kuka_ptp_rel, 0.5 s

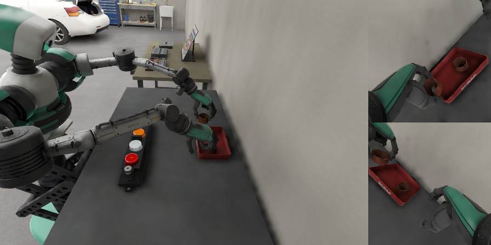R joints 115 40 -104 80 79 -48 33, 695 -161 132, 13 3 -99, 96 25 14, 55, tips 15 12 125, 23 82 125, 6 82 125, -10 40 66, -21 39 60. L joints 107 24 -99 62 78 -48 30, 736 93 99, 11 -3 -99, -96 26 -11, 44, tips 15 -17 124, 24 -77 125, 6 -77 125, -10 -43 56, -22 -42 51. Torso joints 198. Base. Camera 599 -650 596, 5 81 -58, 100 -2 5

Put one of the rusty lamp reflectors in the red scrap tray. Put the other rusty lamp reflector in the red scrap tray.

R: PTP_REL {A1 1.12, A2 5.92, A3 0.47, A4 4.71, A5 0.45, A6 -0.98, A7 -1.90}
R: GRIP(54.8)
L: PTP_REL {A1 -7.34, A2 -12.14, A3 0.55, A4 -16.33, A5 -0.91, A6 5.01, A7 -3.12}
L: GRIP(29.4)
